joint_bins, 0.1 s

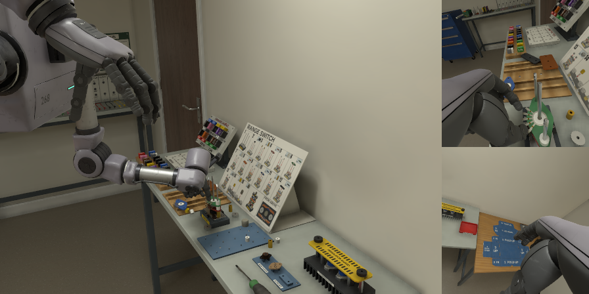R joints 33 99 135 -87 81 -135, 325 -310 599, 0 0 -100, 100 0 0, 96, tips 15 -12 123, 26 105 124, 5 106 125, -16 106 122, -40 102 103. L joints -8 4 91 -33 -96 148, 322 426 100, 31 26 -92, 75 -66 7, 12, tips 15 -28 124, 22 -65 125, 5 -43 74, -11 -40 66, -27 -37 59. Torso joints 768. Base. Camera 554 -887 752, -12 94 -33, 99 11 -4

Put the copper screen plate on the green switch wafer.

128 128 128 128 128 128 255 128 128 128 128 128 128 128 128 128 128 128 128 128 128 128 119 139 134 138 131 127 68 128 131 128 128 126 128 128 128 128 128 128 128 128 128 128 128 128 128 128
